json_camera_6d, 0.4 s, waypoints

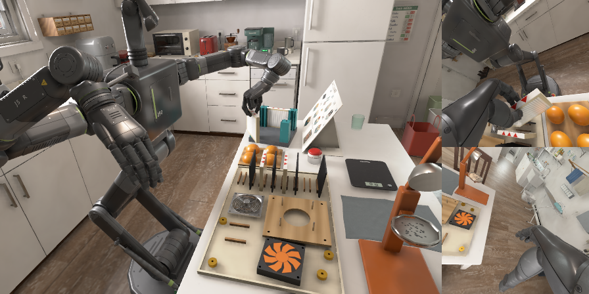R -168 45 555, 6 88 47, 78 26 -57, 96, tips 15 -12 123, 21 106 124, 4 106 125, -13 107 122, -28 104 102. L 136 -147 1165, 5 88 47, 98 -13 14, 10, tips 15 -34 124, 24 -59 125, 6 -59 125, -10 -42 56, -22 -42 51. Base. Camera 1452, -6 -88 -47
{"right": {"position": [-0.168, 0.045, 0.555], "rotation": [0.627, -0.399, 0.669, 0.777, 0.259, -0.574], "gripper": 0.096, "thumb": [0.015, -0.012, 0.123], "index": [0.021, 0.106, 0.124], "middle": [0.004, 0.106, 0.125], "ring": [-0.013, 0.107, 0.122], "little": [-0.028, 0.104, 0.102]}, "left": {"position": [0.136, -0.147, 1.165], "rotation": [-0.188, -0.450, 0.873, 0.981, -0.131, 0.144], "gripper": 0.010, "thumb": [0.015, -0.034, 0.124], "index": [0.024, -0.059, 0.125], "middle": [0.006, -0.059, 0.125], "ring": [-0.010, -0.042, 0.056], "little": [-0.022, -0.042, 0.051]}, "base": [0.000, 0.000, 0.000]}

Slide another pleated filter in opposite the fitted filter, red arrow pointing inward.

{"right": {"position": [-0.168, 0.045, 0.555], "rotation": [0.627, -0.398, 0.669, 0.777, 0.259, -0.574], "gripper": 0.096, "thumb": [0.015, -0.012, 0.123], "index": [0.021, 0.106, 0.124], "middle": [0.004, 0.106, 0.125], "ring": [-0.013, 0.107, 0.122], "little": [-0.028, 0.104, 0.102]}, "left": {"position": [0.185, -0.213, 1.247], "rotation": [-0.606, -0.350, 0.714, 0.794, -0.322, 0.516], "gripper": 0.000, "thumb": [0.016, -0.045, 0.121], "index": [0.023, -0.055, 0.124], "middle": [0.006, -0.053, 0.123], "ring": [-0.010, -0.042, 0.056], "little": [-0.021, -0.042, 0.051]}, "base": [0.000, 0.000, 0.000]}
